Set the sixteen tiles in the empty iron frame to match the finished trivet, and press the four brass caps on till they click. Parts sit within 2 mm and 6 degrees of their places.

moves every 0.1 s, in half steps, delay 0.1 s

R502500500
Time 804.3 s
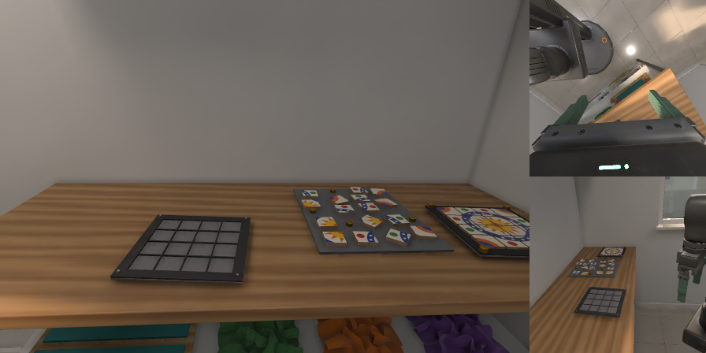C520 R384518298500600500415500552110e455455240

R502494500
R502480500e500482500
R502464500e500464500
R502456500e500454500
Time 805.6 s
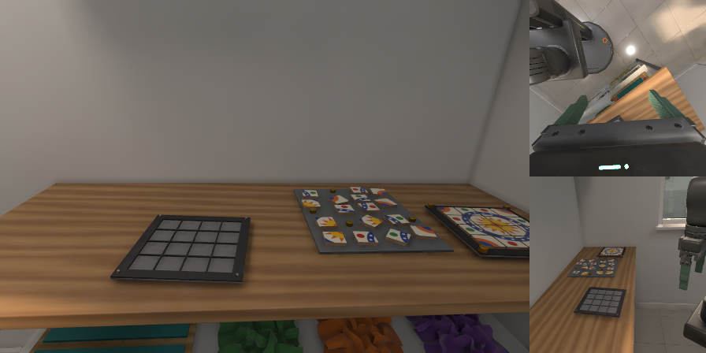C520 R384508298500600500415500552110e455445240

B507490508
B511482513
R506498501 B515475518
B520469523
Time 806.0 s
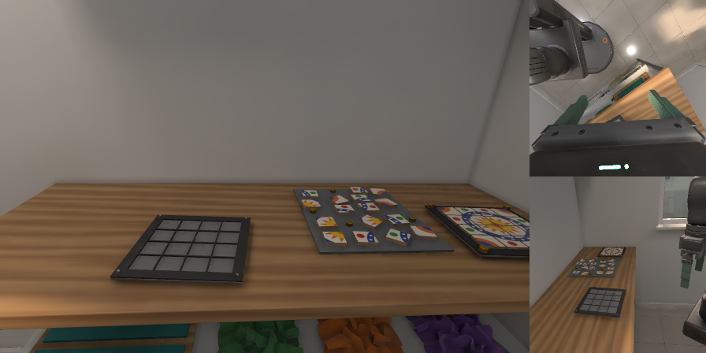C520 R388508297500600500413500550110e460445240

B524464527
B527459531
B530454535
B533450539
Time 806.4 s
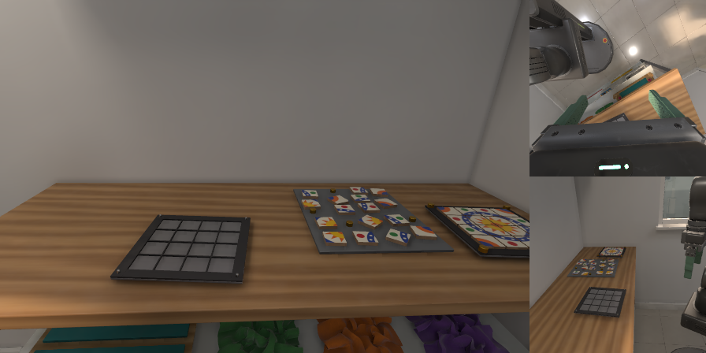C520 R402508293500600500409500542110e477445242

B536447541
B538444543
B539442545
B540440546
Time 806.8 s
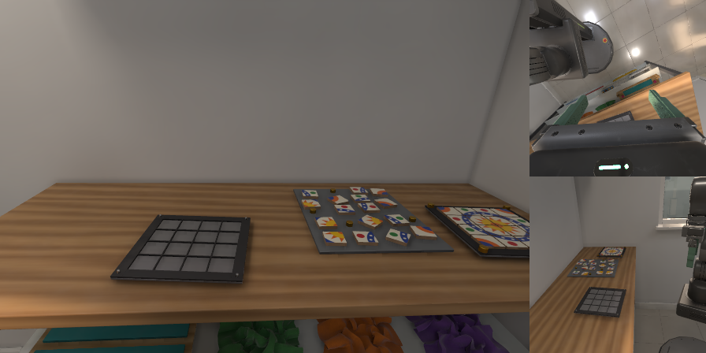C520 R422508290500600500405500531110e502445249

B541440546
B541440546
B540441545
B538443544
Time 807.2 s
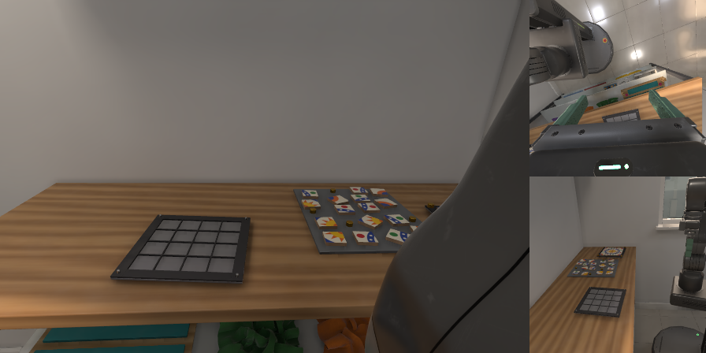C520 R446508290500600500402500517110e530445260

B537445542
B535448540
B532452537
B529456533
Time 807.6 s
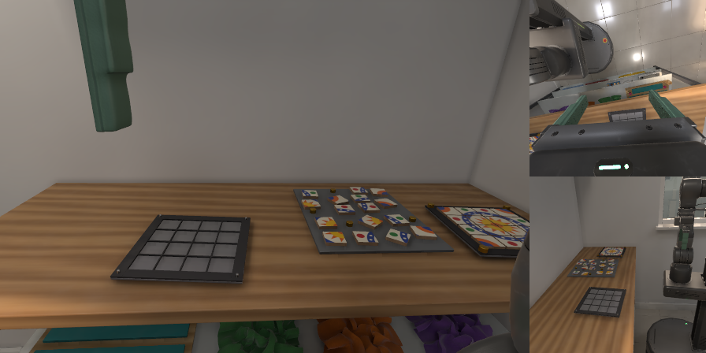C520 R466508292500600500400500505110e554445273

B525461529
B521467525
B518473521
B514479516
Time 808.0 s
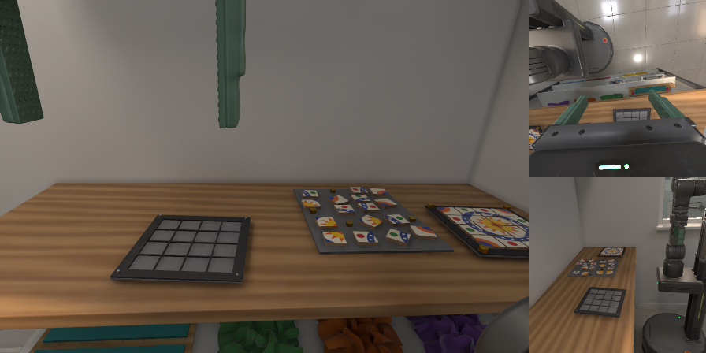C520 R480508295500600500400500497110e570445284

B509485511
B504492506
hold
hold
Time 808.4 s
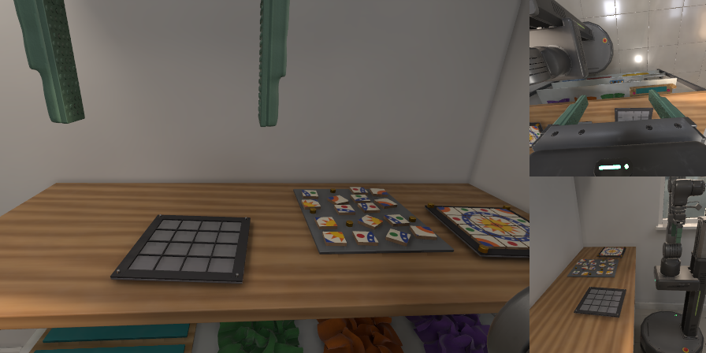C520 R485508296500600500400500494110e577445289

hold
hold
hold
R518508516500500500460
R534518533500502500460
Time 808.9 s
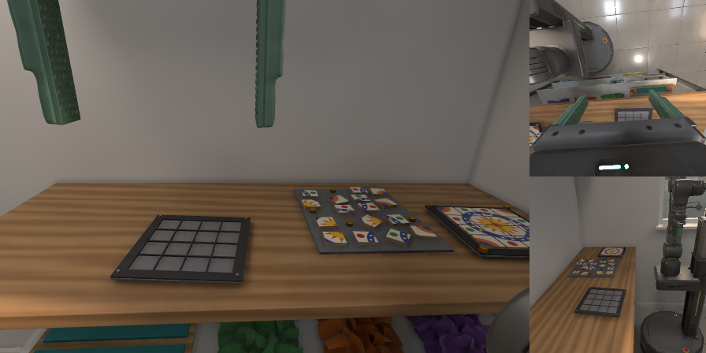C520 R484508296500600500400500494110e576445289

R552526549500504500460
R563532560500504500460
R572538569500502500477
R576540572500502500500
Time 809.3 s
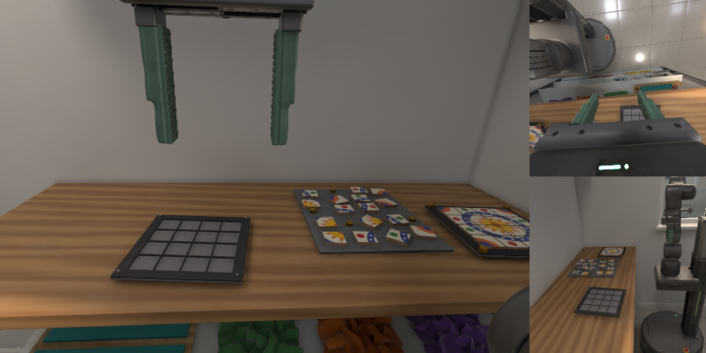C520 R494513305500600500400500496062e584446288

R578540574502504500500
R576540574502504500500
R576542574
R576542574502502500500
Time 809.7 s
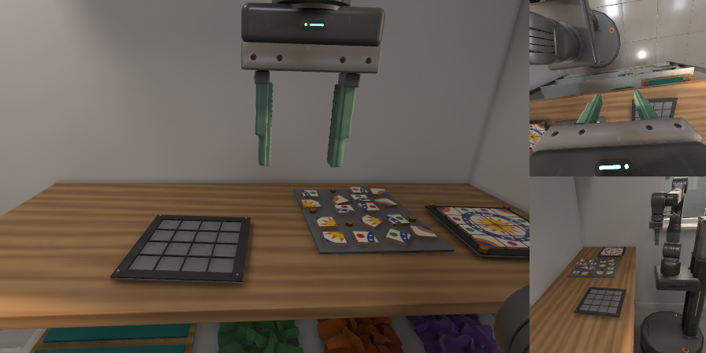C520 R510522321499600499400499498057e592447281

R577542576502504498500
R577542576502504498500
R577542576
R576542574502504500500
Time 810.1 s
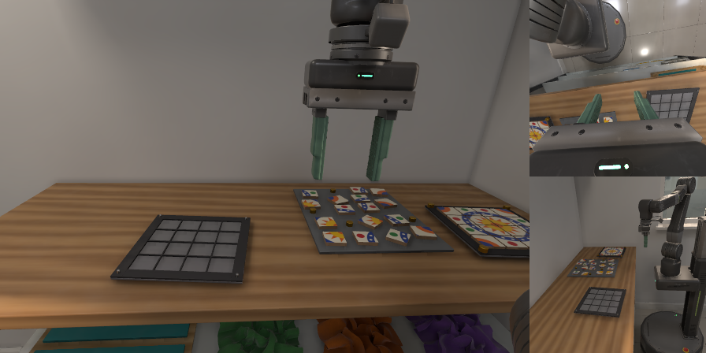C520 R527531336499600499400499500057e588447272

R576542574
R577542576502504498500
R577542576
R577542576502502498500
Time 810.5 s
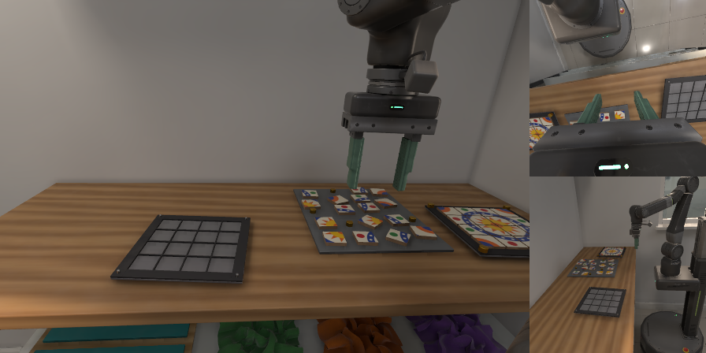C520 R543540352499600499400499503057e576445273

R577540576502502498500
R577540576500504498500
R577542576
R577542576502504498500
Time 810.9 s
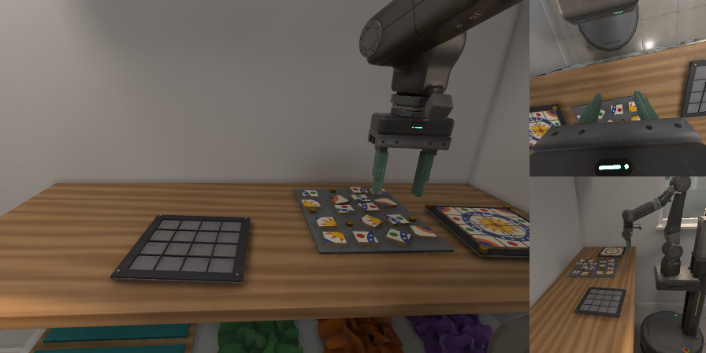C520 R559549367499600499400499505057e566444288

R579542576
R579542576502502498500
R576542574502504498500
R574542574
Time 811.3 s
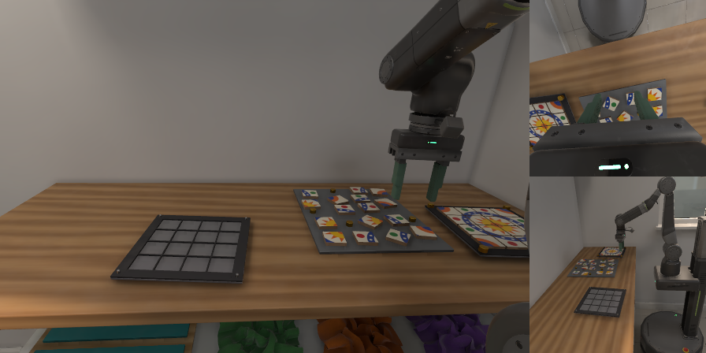C520 R576558383499600499400499507057e565446309

R576544574502502500500
R576546574500502500500
R572552571500504498500
R565560565502504498500
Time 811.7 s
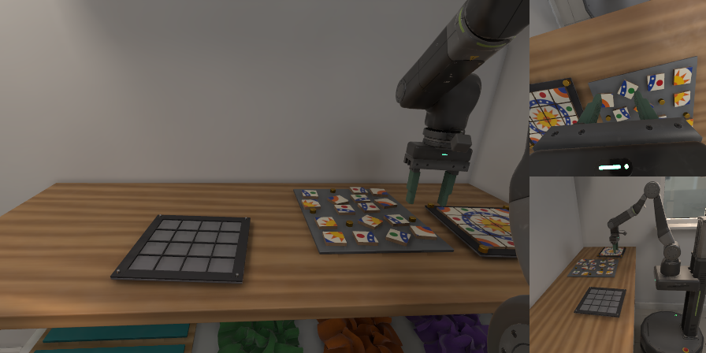C520 R592567399499600499400499509057e570452329

R550566551
R534566535502502500500
R518550520502504500500
R507530507
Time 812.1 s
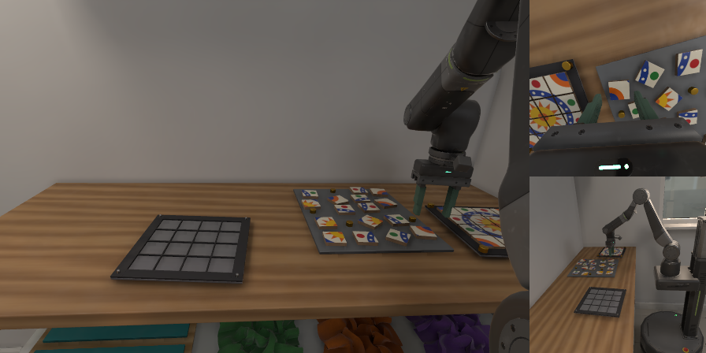C520 R603581410499600499401499512057e576461346

R500512500
hold
hold
hold
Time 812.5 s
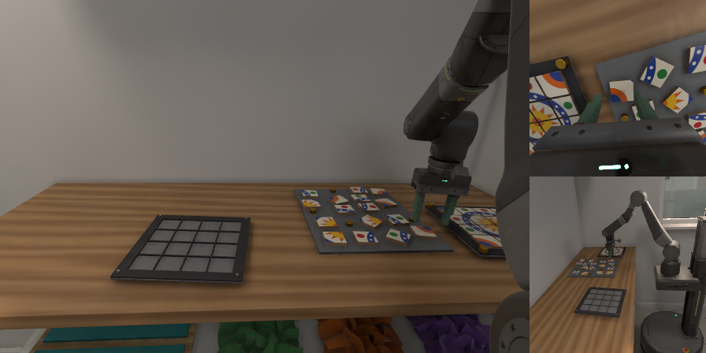C520 R604585411499600500401500513057e577463349

hold
hold
R498496498
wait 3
R492518501
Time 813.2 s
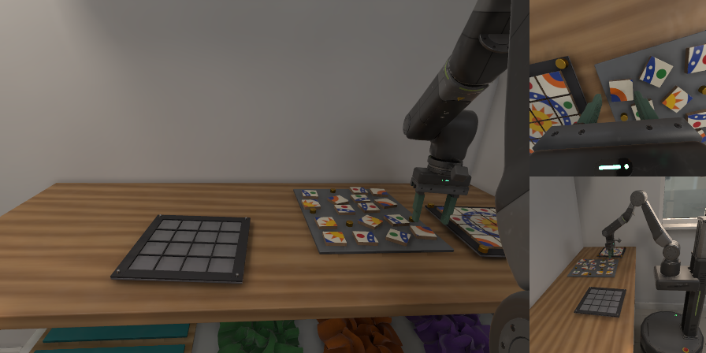C520 R604585411500600500401500513057e577463348

R486536503500498498500
R490538503
R496524500
R500510496
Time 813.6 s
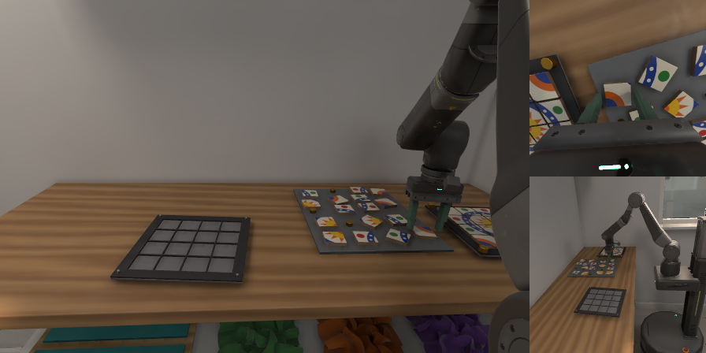C520 R602591412500600500401500512057e576466352

hold
hold
R498498500500500500481
hold
R500500498
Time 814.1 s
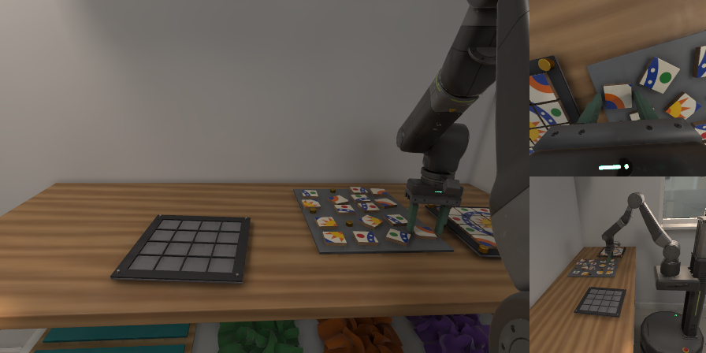C520 R602592411500600500401500512057e576466353

hold
hold
hold
hold
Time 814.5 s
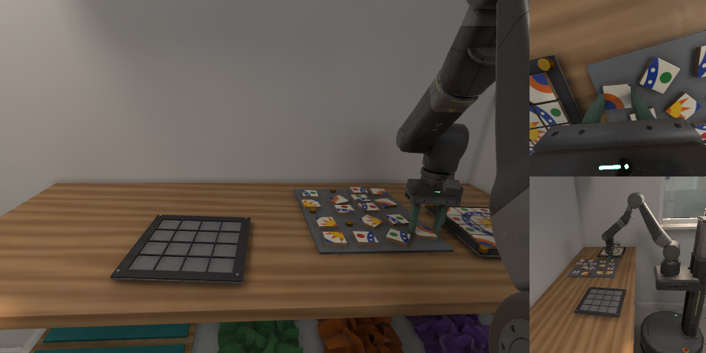C520 R603592411500600500401500512047e576466353

hold
R498482498
R494464499
R472456499
R446458500500498500500
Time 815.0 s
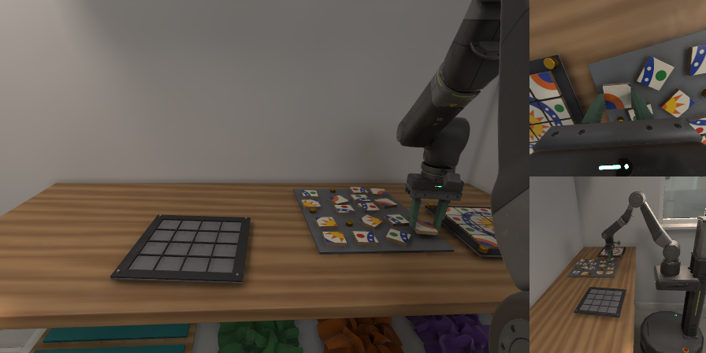C520 R602588412500600500401500512047e576465351

R417470499
R399482499500496500500
R391492500
R391496500500498502500
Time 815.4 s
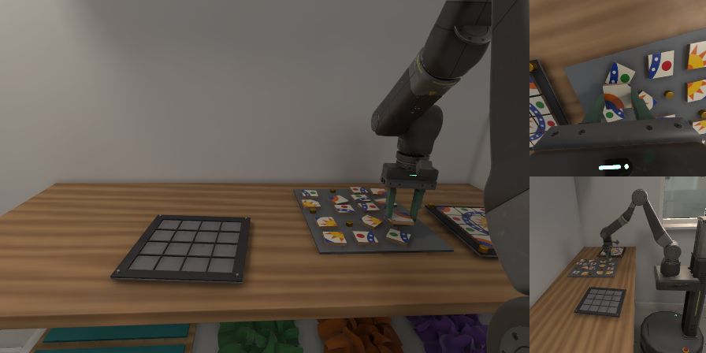C520 R583582412501600500401501510047e568461346

R393500500500498502500
R393500500
R391500500500498502500
R391498500
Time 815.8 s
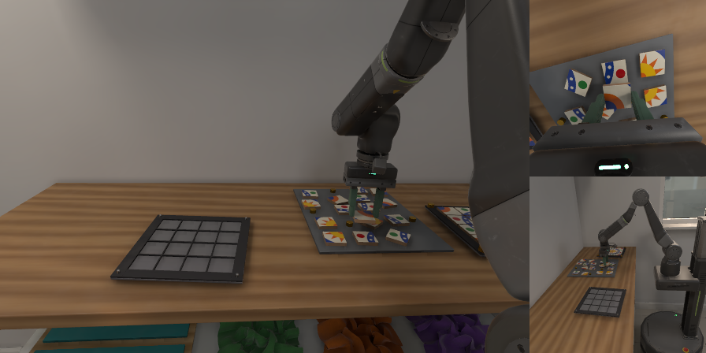C520 R560582412501600500400501509047e557461345

R391498500500498500500
R393498500500496500500
R393498500
R393498500500498502500
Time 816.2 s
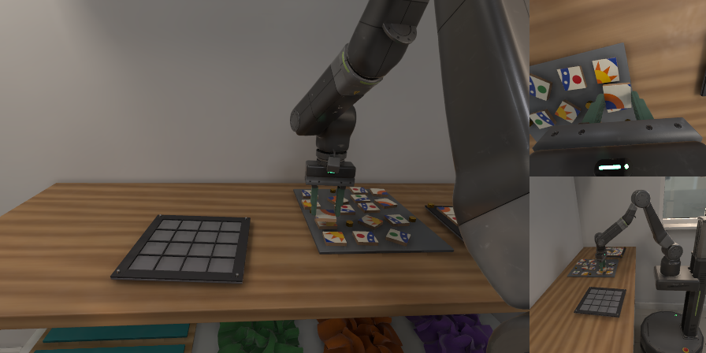C520 R537582413501600500400501507047e546462344

R393498500500498502500
R393498500
R393500500500498500500
R393500500
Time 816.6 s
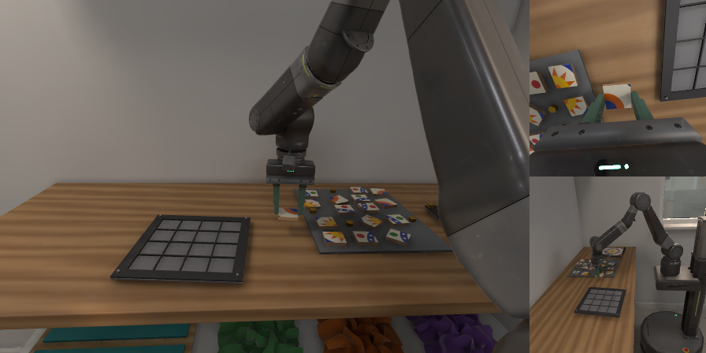C520 R513582413501600499400501506047e535465344

R393500500500496502500
R395502499
R409510500
R426516500500498500500
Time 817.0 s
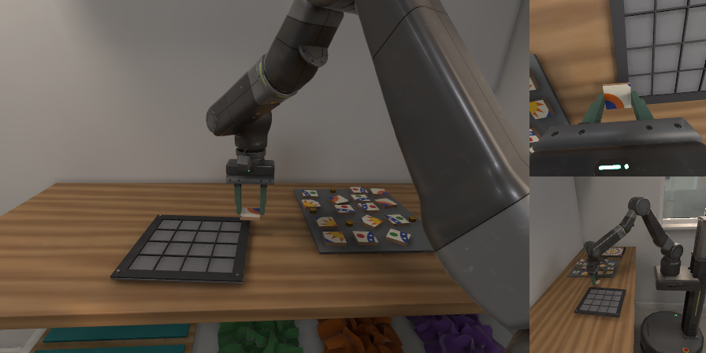C520 R490583413501600500400501504047e524470345

R458518499
R484518498502498502500
hold
R502502498
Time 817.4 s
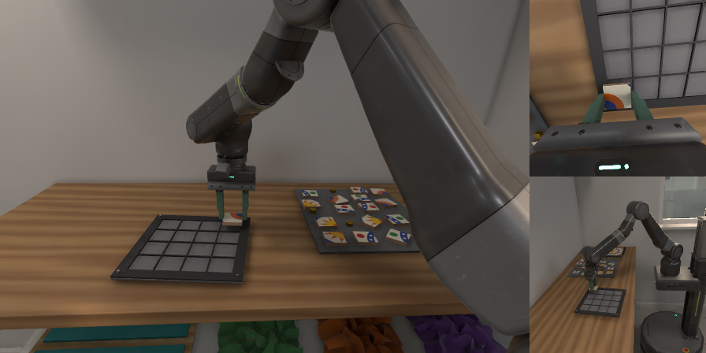C520 R482587413500600500400500502047e517475346

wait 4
R504498500
R506498499
hold
hold
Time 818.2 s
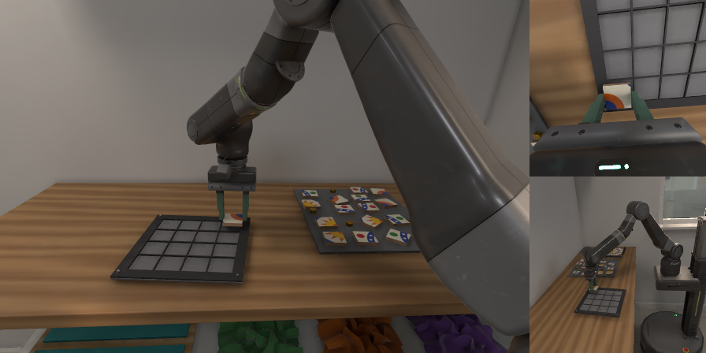C520 R483587414500600500400500502047e517475346

hold
R496498498
R492498499
R494508501
R498516500
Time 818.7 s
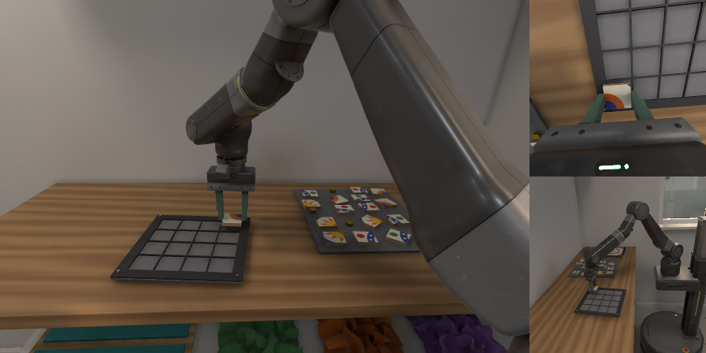C520 R482588414500600500400500502047e517476346

R502518500
R502512498
hold
hold
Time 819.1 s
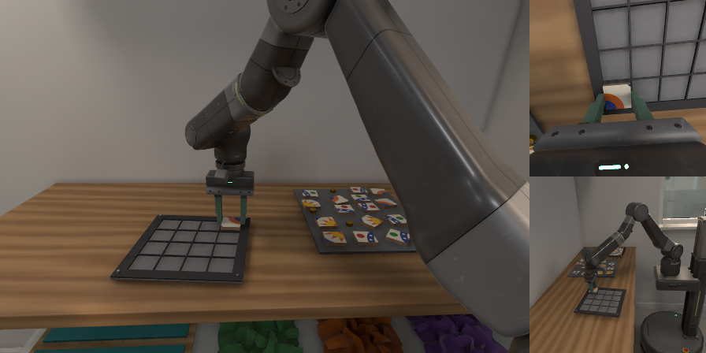C520 R481590414500600500400500502047e516477347

R502502496498498500500
R502500496
R502504496
R502508496
hold
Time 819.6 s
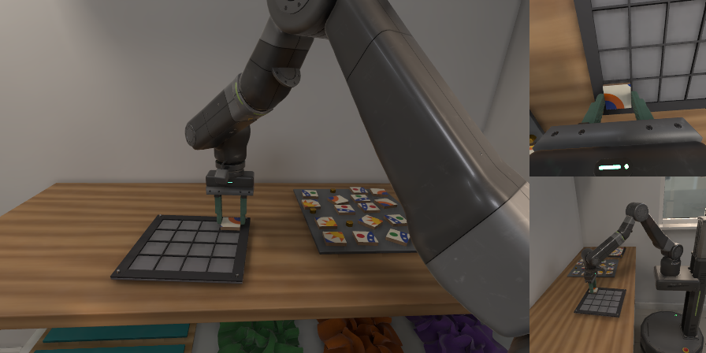C520 R481590414500600500400500502047e516477347

hold
R502504496
R501500494
R501502494
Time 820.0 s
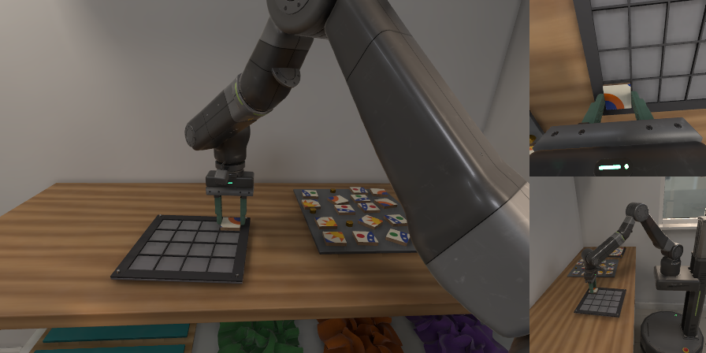C520 R481591414500600500400500502047e516477347

R502506496
R502504498
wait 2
R502502498502500500510
hold
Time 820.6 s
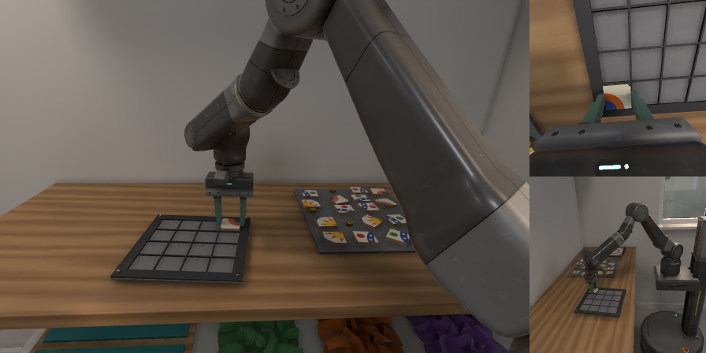C520 R481591413500600499400500501047e515478348

hold
R502502498500500500500
hold
hold
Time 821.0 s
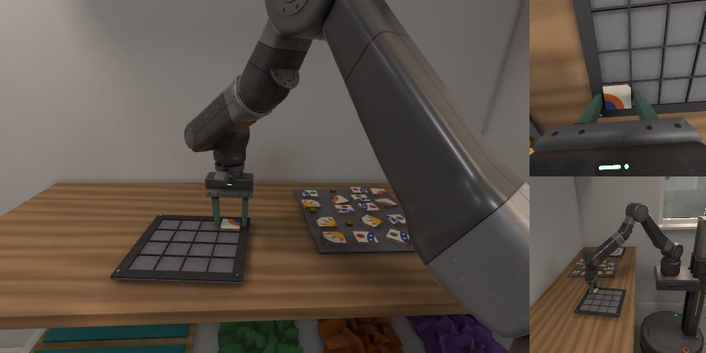C520 R481592413500600500400500501057e515478348

hold
hold
hold
R502484500
R508468501500498500500
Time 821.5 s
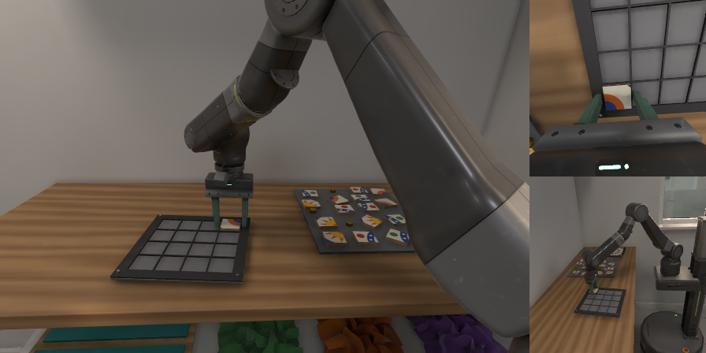C520 R481591413500600500400500501057e515478347

R532462515500494500500
R560468530500488500500
R583480543500486500500
R594490550500486500500
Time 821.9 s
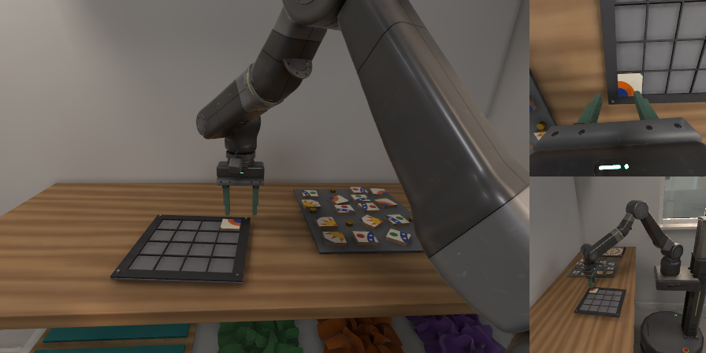C520 R489585418500600500400500495057e520475347

R600496553500486500500
R600498553500486500500
R600498553502486500500
R600498553502486500500
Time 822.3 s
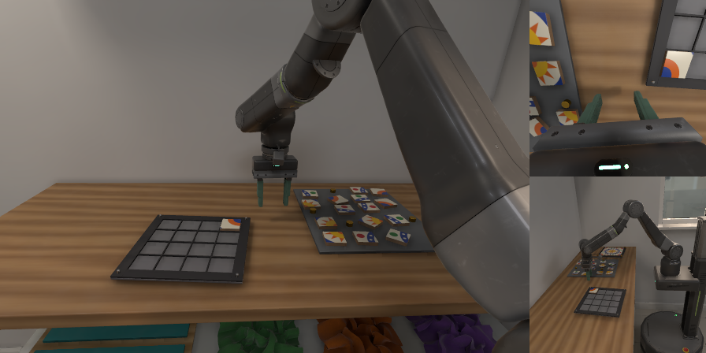C520 R510584430500600500401500485057e530475354

R602498553500486500500
R600500553500486500500
R600500553500486500500
R600498551500486498500
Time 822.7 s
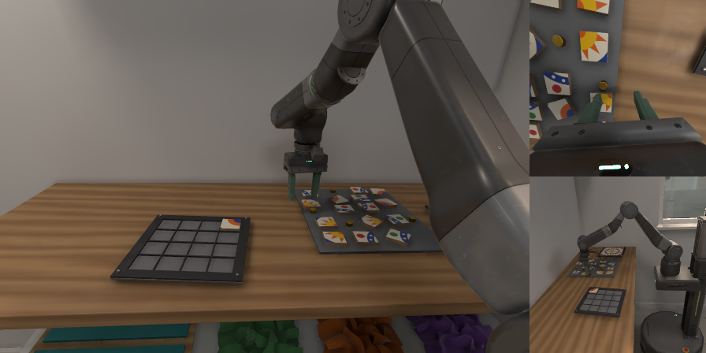C520 R532584441500600500403500474057e540477361

R600500553502486498500
R598502552502486500500
R587510545500486500500
R570518537500486500500
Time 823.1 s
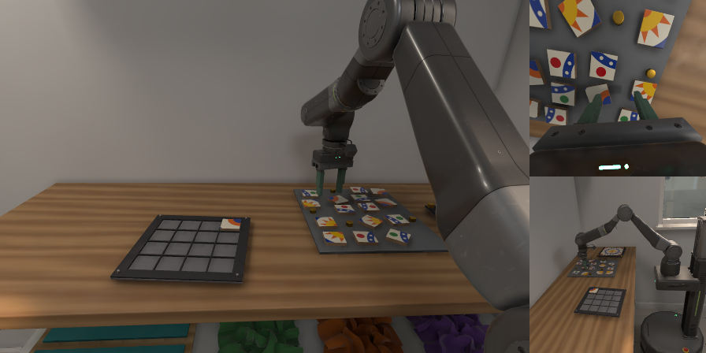C520 R553585453500600500407500464057e550483369

R541522522502488500500
R517520508502490500500
hold
R500502498500498498500
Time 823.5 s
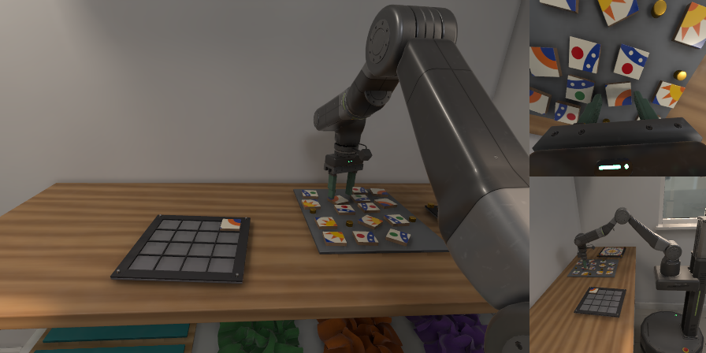C520 R560589457500600500410500456057e555488374

hold
hold
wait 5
R498510498500498500500
R496520500500498500481
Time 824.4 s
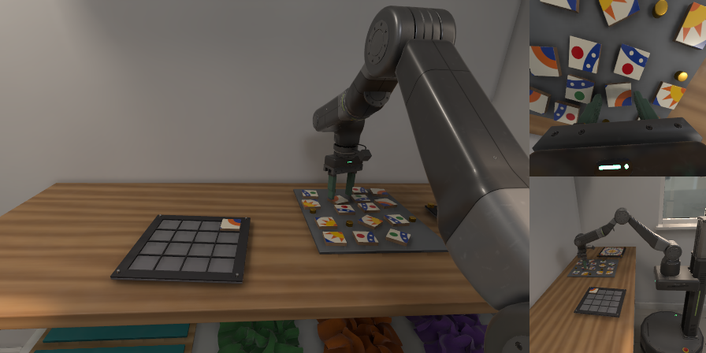C520 R560589457501600500410500456057e554488374

R496518500
hold
hold
hold
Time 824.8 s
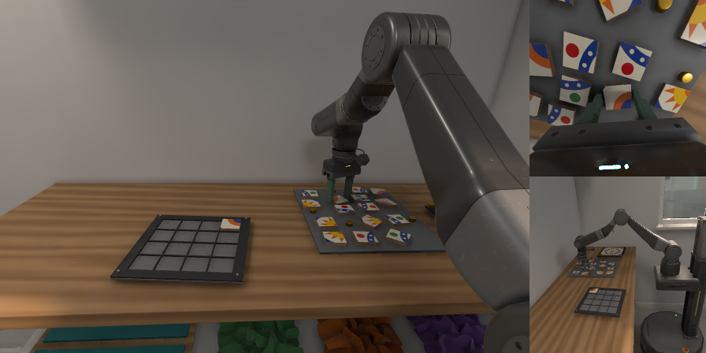C520 R560593457501600500410500455048e554490376

hold
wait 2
R500482498
R496464496
R472456487500504500500
